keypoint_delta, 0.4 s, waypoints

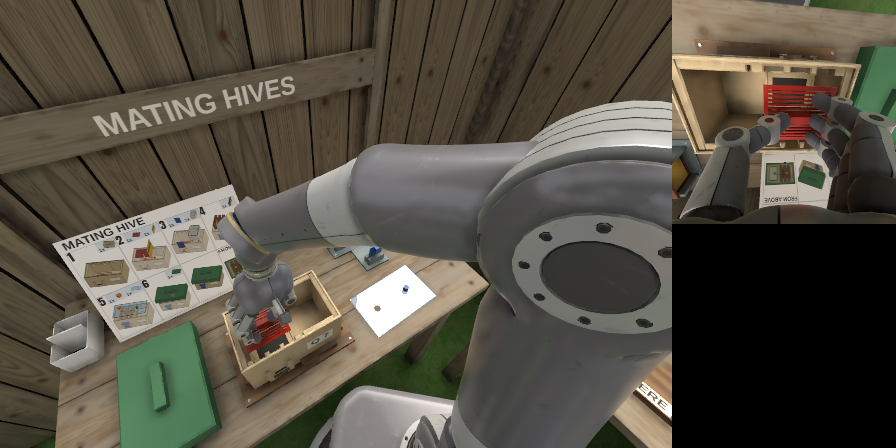R -148 601 279, -7 100 -4, -86 -8 -51, 25, tips 0 -4 173, 30 45 178, 0 45 178, -30 45 178. Base. Head 9 47. Camera 1566, 0 73 68, 100 0 0

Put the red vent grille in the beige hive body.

R500614500488499492513501507t500505498i500500500m500494499r500500500 B500500500 E500499
